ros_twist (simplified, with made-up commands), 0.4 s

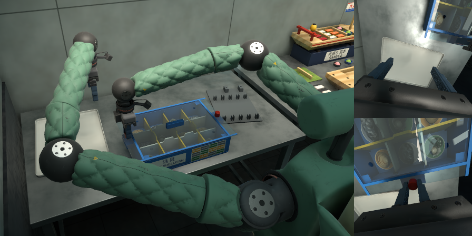R 608 462 119, 0 0 -100, -100 0 0, 22. L 788 549 232, 0 0 -100, -100 3 0, 100. Base. Camera -316 689 929, 71 -34 -61, -41 -91 4

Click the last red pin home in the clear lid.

right_twist: {linear: {x: 0.000, y: -0.002, z: -0.033}, angular: {x: 0.00, y: 0.00, z: 0.00}}
right_gripper: {position: 0.000}
left_twist: {linear: {x: -0.001, y: -0.001, z: 0.001}, angular: {x: 0.00, y: 0.00, z: 0.00}}
left_gripper: {position: 0.100}
cmd_vel: {linear: {x: 0.000, y: 0.000}, angular: {z: 0.000}}
